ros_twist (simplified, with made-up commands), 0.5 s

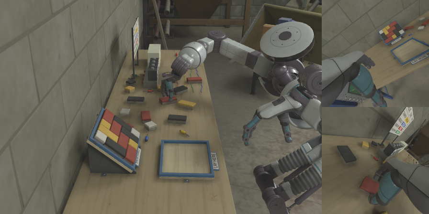R 720 -294 45, 0 0 -100, 38 -92 0, 56, tips 21 19 153, 30 95 155, 6 95 155. L 414 624 290, 0 0 -100, -100 0 0, 119, tips 21 14 152, 30 -130 154, 6 -130 154. Base. Camera 791 1681 914, -1 -90 -43, -100 1 0

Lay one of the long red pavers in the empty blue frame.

right_twist: {linear: {x: 0.000, y: 0.000, z: -0.015}, angular: {x: 0.00, y: 0.00, z: 0.00}}
right_gripper: {position: 0.042}
right_thumb: {thumb_x: 0.001, thumb_y: 0.012, thumb_z: -0.002}
right_index: {index_x: 0.000, index_y: -0.016, index_z: -0.001}
right_middle: {middle_x: 0.000, middle_y: -0.011, middle_z: -0.001}
left_twist: {linear: {x: 0.000, y: 0.000, z: 0.000}, angular: {x: 0.00, y: 0.00, z: 0.00}}
left_gripper: {position: 0.119}
left_thumb: {thumb_x: 0.000, thumb_y: 0.000, thumb_z: 0.000}
left_index: {index_x: 0.000, index_y: 0.000, index_z: 0.000}
left_middle: {middle_x: 0.000, middle_y: 0.000, middle_z: 0.000}
cmd_vel: {linear: {x: 0.000, y: 0.000}, angular: {z: 0.000}}
